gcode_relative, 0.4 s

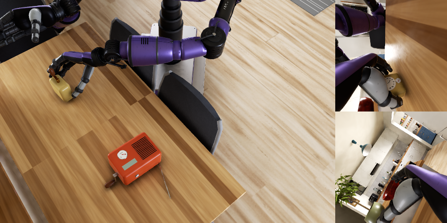R 741 -599 383, 99 2 14, 2 -100 1, 168, tips 26 -18 216, 37 182 218, 7 183 219, -22 184 213, -49 181 180. L 736 -456 55, 61 -51 -61, 65 76 1, 122, tips 25 -7 218, 37 -156 220, 7 -156 219, -22 -156 212, -48 -158 190. Camera 1614 158 1330, -52 -6 -85, -12 99 0

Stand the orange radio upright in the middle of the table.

T2 G91 G1 X-1.4 Y1.2 Z2.6 A0.0 B0.0 C0.0 S133.7
T2 M100 (thumb) 1.0 6.1 0.0
T2 M100 (index) 0.1 -5.7 -1.0
T2 M100 (middle) -0.1 -6.7 0.0
T2 M100 (ring) 0.0 -5.7 0.0
T2 M100 (little) -0.1 -6.0 -2.0
